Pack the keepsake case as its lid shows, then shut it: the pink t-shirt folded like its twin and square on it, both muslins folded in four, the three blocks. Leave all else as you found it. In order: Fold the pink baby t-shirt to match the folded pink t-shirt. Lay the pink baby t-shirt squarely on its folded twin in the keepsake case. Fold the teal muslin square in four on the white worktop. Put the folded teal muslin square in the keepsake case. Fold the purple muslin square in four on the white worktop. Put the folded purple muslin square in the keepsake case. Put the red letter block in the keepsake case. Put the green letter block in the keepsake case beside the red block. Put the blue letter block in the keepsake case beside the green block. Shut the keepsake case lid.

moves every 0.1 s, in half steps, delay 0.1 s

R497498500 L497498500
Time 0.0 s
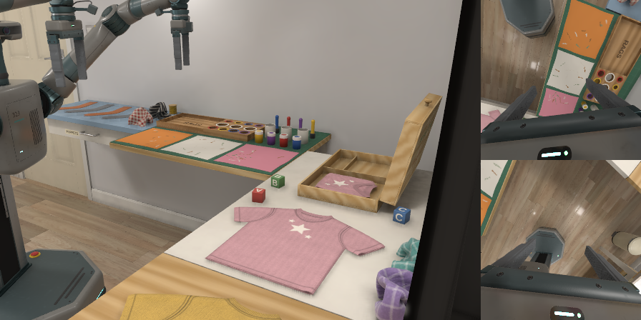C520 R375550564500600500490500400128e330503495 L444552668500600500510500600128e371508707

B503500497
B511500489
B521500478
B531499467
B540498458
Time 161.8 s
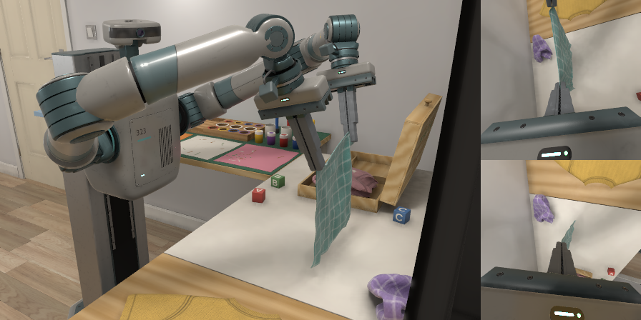C520 R537572440538592513420525554001e431537420 L565574485506592461415525547002e549535593

R497514500496500499500 L498514503499500494500
R496530502494502498500 L498530503499500492500
R493540502492502497500 L498540503500498490500
R493538502491502496500 L498538503500498490500e504506505
R488534506 L494532505
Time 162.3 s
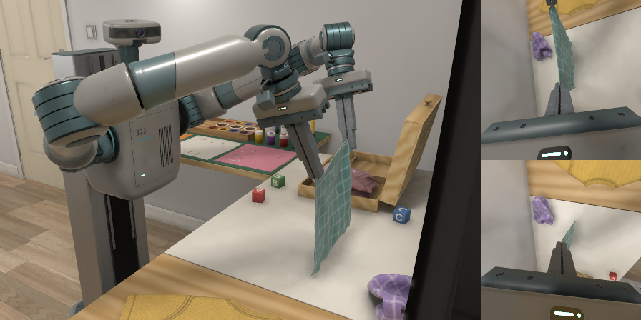C520 R536578440540591509421529554001e429539418 L564580485511591461416530546002e550536595

R486528509495500496500 L488526509499500494500
R478524513 L480522513498500496500
R474522518498500496500 L475522516498500496500
R468520519498502496500 L470520520
R467520520 L467520520497500498500
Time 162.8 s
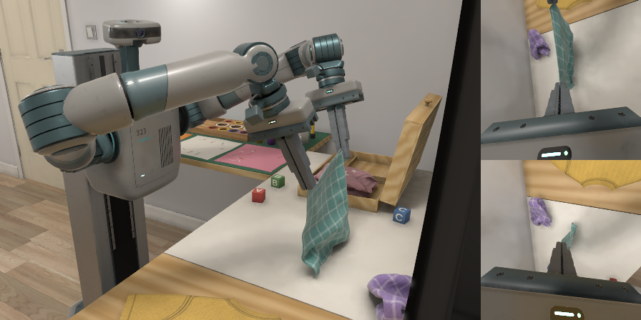C520 R532584443542590506422533553001e424541415 L561586488514590460417533545002e551537599

R465522524e476504489 L466522522
R462526524 L465526524
R459528524 L464528525
R456532525 L458530526
R454532528 L455530526
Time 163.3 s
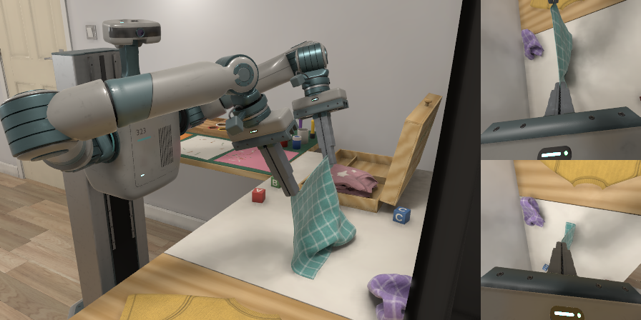C520 R524590448543590506422534553001e417543412 L553592492515590459417534545002e552538605

R453534530 L454532528
R453532530 L456534529
R453534530 L454534531e500504513
R453536530500500503500e476508492 L456534529502500501500
R453536530502498504500 L453536530504500505500
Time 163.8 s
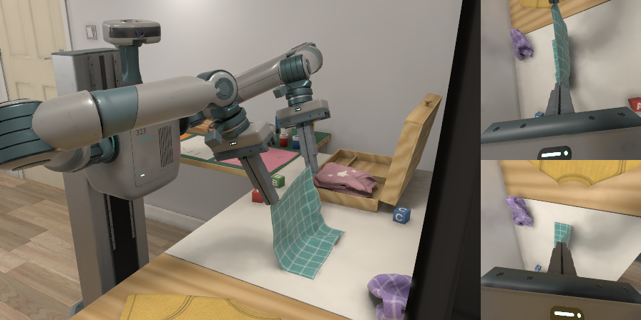C520 R514598454543590506422534553001e411546409 L543599498515590459417534545002e553539609

R452536531502498507500 L453538530
R450540530504498508500 L453538530505502506500
R450540530504500508500 L453538530505502506500
R451540528504500508500 L453538530505502506500
R453538530504498508500 L454538528502500507500
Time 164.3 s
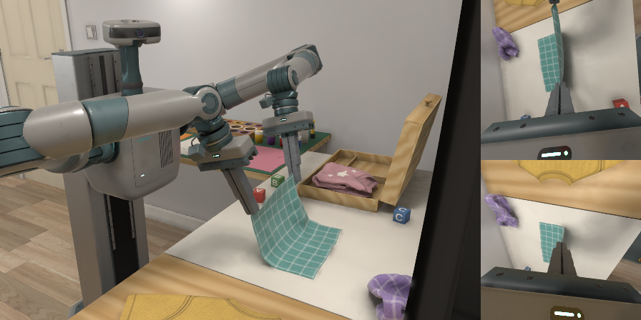C520 R504607460539592508421529554001e407548408 L533608504511592462416529546002e554541610

R456538529 L457536528502502507500
R458534526504498505500 L460536527502502507500e503510502
R459534524505500506500 L461534526505502506500
R462532524504500508500e494508495 L462532524505502506500
R462532524504498508500e497508498 L463530522505500506500
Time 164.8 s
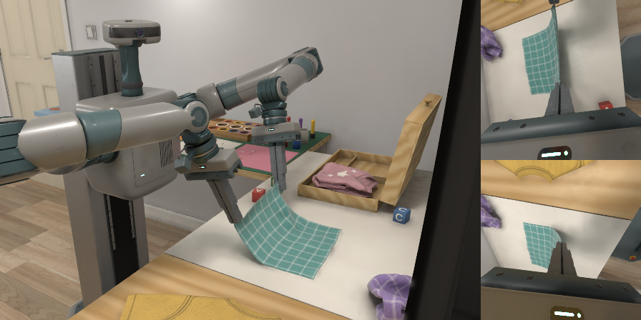C520 R495615466535593511419524554001e404552406 L525616510506593464415524548002e554543611

R465530524502498507500e495508496 L466530522504500505500
R465530524504498508500e496512495 L467528520504500505500
R467528520e498512496 L469528522504502505500
R470524517504500505500 L471526518502502507500
R478516513502500504500 L479518514
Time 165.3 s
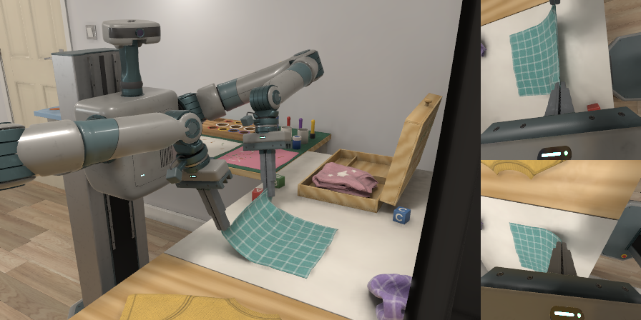C520 R488622470530594514418519553001e403554406 L518623514502594467415519549002e555546610

R488508509
R496502505500500503500 L496500505502500501500
hold
hold
hold
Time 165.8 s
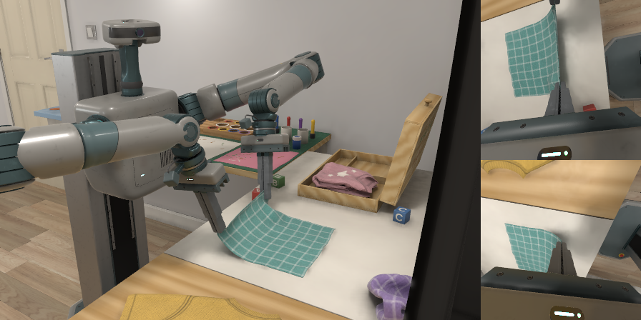C520 R487623471529595514417517553001e403554406 L517624515501595467415517549002e556547610

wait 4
R508486499502500504500 L507488498503502502500
R518474493501500508500 L515476496506502505500
R526464489502498511500 L525470494510502507500
R528464486502498511500 L528470493508502509500
R531468486502498511500 L530472490508500509500
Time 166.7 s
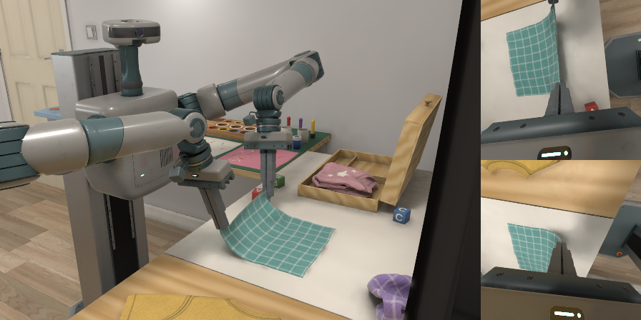C520 R490619469524596516416513553001e407552407 L519620514497596471415513550002e555546610

R533474482502500511500 L531476488508500509500
R536478479503498512500 L532480487508502509500
R540480477506498512500e539492512 L535484486507502510500
R544482475508498513500 L539484484507502510500
R546484472508498513500 L542486484509502512500
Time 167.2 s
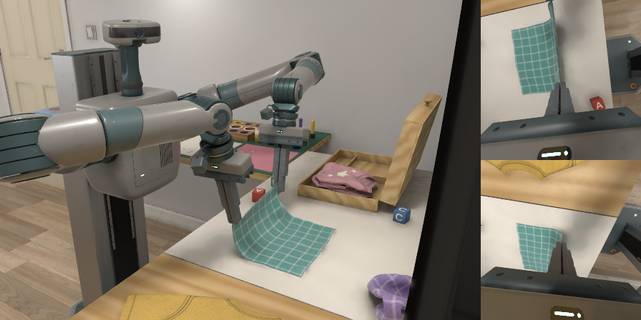C520 R498614465515597519415503552001e415550409 L527616510490597477414503552002e556547607

R549488472508498513500 L542488481509502512500
R547494470506500512500 L542494481508502513500
R546498472506500512500 L540498483508502513500e503514470
R545502474506498512500 L540502483508502513500
R542508474506498515500 L539508484509502512500
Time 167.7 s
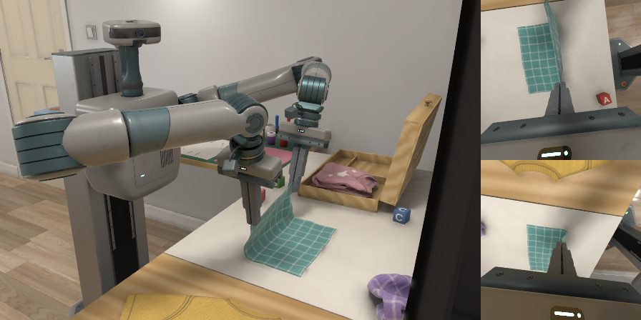C520 R509612459506596526414491551001e426551412 L536615506480597483416491553002e556550601

R542514474506498515500 L538512483509502512500
R542520474505498514500 L538516483509502512500
R539524474506498512500 L536520485508502513500
R535526476506498512500 L534522485508500513500
R531526478506498512500 L530522487507500510500
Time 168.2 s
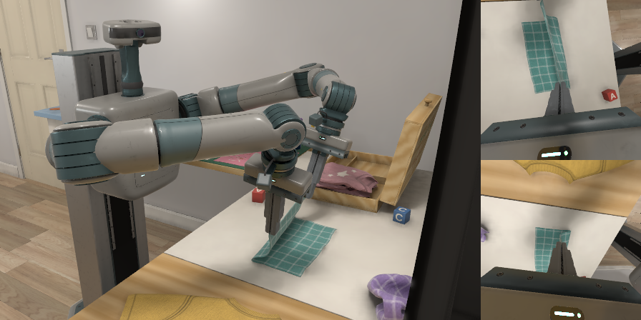C520 R518616453495595532415480549001e438556416 L544618502470595490418480554002e557556593

R530526480503498512500 L526522489507502510500
R526526482504500511500e554518525 L524522491507502508500
R525528484503500510500 L523524492507502508500
R522528484503500510500 L522524491507500508500
R521530486503498510500 L520526493507500508500
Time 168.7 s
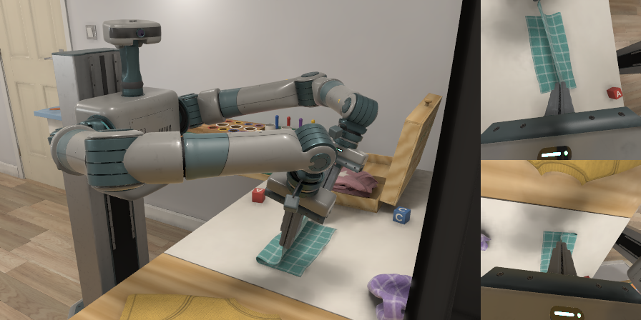C520 R525622450487592537417470546001e449560420 L550623498462593495421471553002e557562585

R519534484503498510500 L518528493506500509500
R518536486503498510500 L518530493504502508500
R515538486503498510500 L516532495504502508500
R513538490503500510500 L514532495505502506500
R509538492502500507500 L511532498505502506500
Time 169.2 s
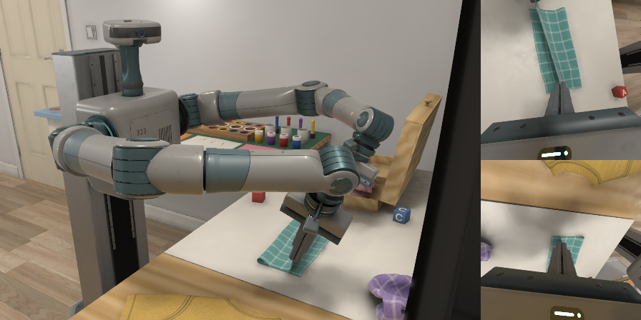C520 R530629447481589540418462544001e458567425 L553629496456590498423463553002e556568578

R505526494501500506500 L507524500505500504500
R501514496 L503512502503500502500
hold
hold
hold
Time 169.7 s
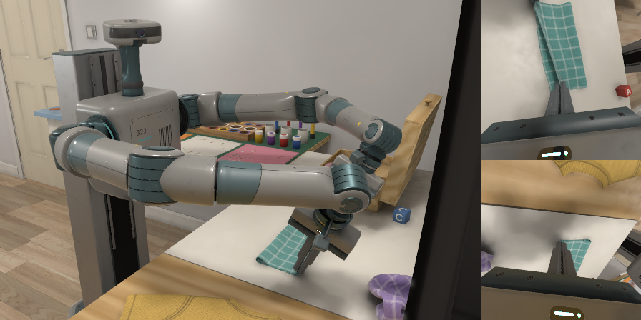C520 R531633446478588542420459543001e461570427 L555633496453588500425460552002e555570575

hold
L500498503500500497500
R497500498497500498515 L500498500500500497514
R498498499495500496500 L503496500498500496500
R501496498495500496511 L502496497498498496511
R503494500497500498500 L504496498
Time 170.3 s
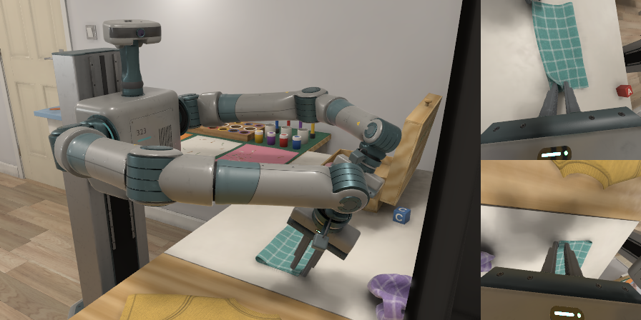C520 R531633446479589540419461544024e460569427 L555633495455589500424462552024e555570576

R503494500498500496500 L505496496499500494500
R505492496493500492500 L511492496497500490500
R508488493488500489500 L514488491496500485500
R510480490485502486500 L520482490494498481500
R511476488485502486500 L524480491494498481500
